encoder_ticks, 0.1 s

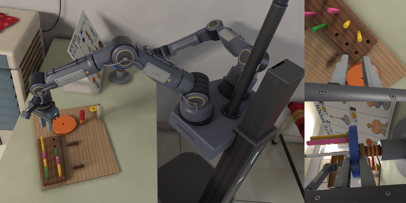R joints 21 91 37 70 52 43 -57, 577 111 110, 18 98 0, 0 0 -100, 14. L joints 45 47 -27 52 11 67 45, 358 704 145, -1 -1 -100, 94 34 -1, 24. Torso joints 563. Base. Camera -441 1001 1100, 49 -54 -69, -64 -75 14
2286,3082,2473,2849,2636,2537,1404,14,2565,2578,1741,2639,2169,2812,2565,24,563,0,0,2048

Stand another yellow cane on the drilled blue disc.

2287,3083,2473,2848,2636,2539,1403,0,2616,2634,1750,2526,2190,2859,2570,24,563,0,0,2048
